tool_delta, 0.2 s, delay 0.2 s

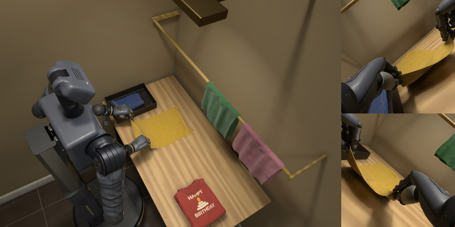R -98 1345 760, 35 88 33, 63 -48 61, 0, tips 15 37 125, 22 50 125, 3 49 126, -12 47 122, -28 49 110. L -197 1344 942, 47 88 11, -85 48 -21, 0, tips 14 -41 125, 24 -50 126, 3 -48 126, -13 -47 122, -28 -49 109. Base. Camera 2248, 3 81 59, 100 -4 0

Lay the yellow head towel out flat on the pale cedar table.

R509454513504500500500t501520493i498489496m501494497r500501500l500500500 L509547513496500500500t502482493i496511495m501506497r500500500 B500500500
